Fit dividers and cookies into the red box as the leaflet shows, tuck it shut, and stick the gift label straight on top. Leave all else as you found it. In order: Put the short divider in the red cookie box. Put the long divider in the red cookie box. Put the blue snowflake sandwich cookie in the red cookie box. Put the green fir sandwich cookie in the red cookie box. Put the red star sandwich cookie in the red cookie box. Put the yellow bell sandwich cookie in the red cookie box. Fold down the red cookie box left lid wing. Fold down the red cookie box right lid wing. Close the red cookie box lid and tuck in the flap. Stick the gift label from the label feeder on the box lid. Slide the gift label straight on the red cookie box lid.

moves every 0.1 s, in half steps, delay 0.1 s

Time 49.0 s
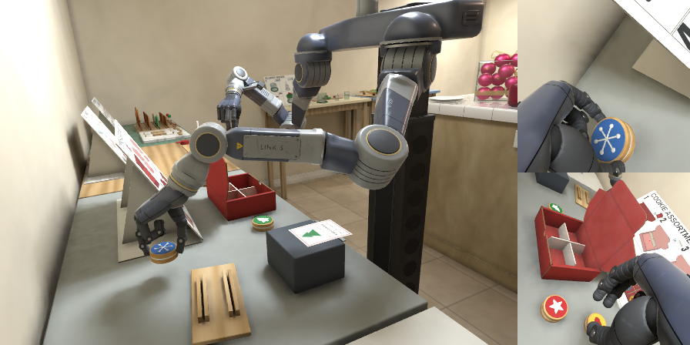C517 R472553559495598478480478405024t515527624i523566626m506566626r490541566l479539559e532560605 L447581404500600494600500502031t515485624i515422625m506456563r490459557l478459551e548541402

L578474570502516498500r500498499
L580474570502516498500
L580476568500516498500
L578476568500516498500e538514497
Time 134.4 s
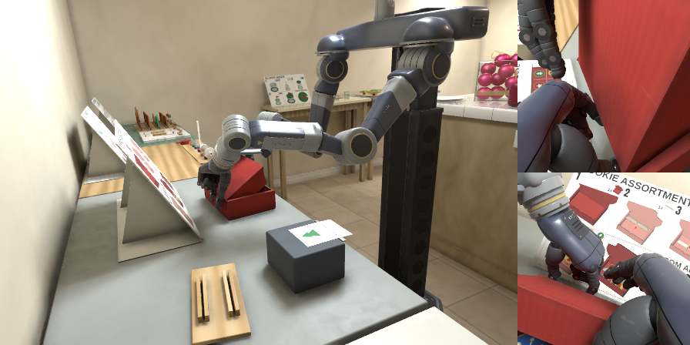C517 R474574496481582446419456461096t515487621i521604625m504606626r487607622l472604602e550579589 L462587474476597490539500408025t515481624i515425625m507457574r490460566l478461559e556551463

Rt497505502
R498500498498500500500t499505501 Li501500500
hold
Rt503504501
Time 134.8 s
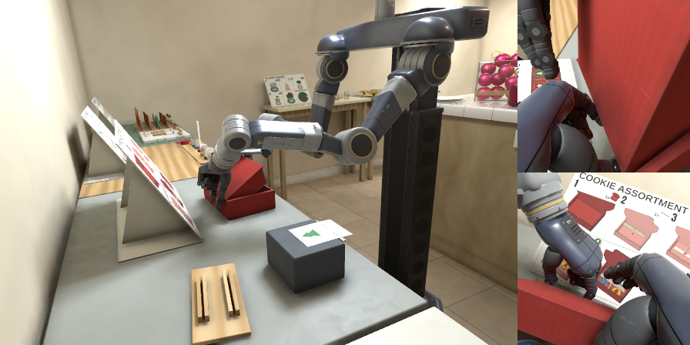C517 R474573496479581445420454462096t513488622i521604625m504606626r487607622l472604602e550579589 L462587474476597490539500408025t515481624i515425625m507457574r490460566l478461559e555551463

Rt500504501
Rt503503501
Rt498504501
hold
R502500498t499504502
Rt501504502
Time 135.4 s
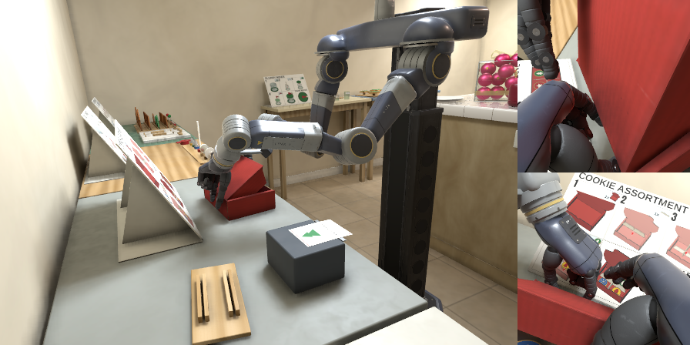C517 R473573496479581445420454462096t514488621i521604625m504606626r487607622l472604602e550579589 L462587474476597490539500408024t515481624i515426625m507457574r490460566l478461559e555551463

Rt503504501
Rt498504501
hold
Rt499503501
Rt502504501
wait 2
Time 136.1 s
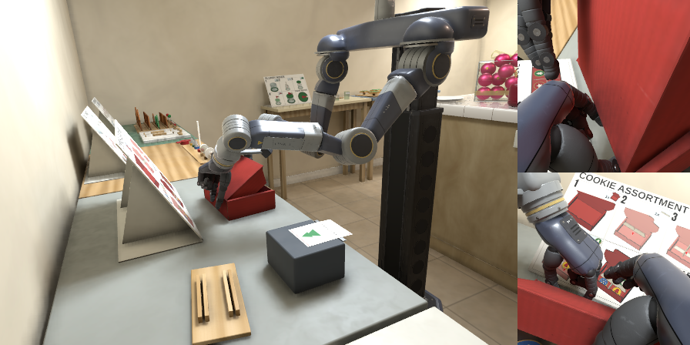C517 R474573496479581445420454462096t515489622i521604625m504606626r487607622l472604602e550579589 L462587474476597490539500408024t515481624i515426625m507457574r490460566l478461559e555551463

Rt498504501
R504500499502500498500
R508500501503500496500t499504501
R515498506505500489500t501503501
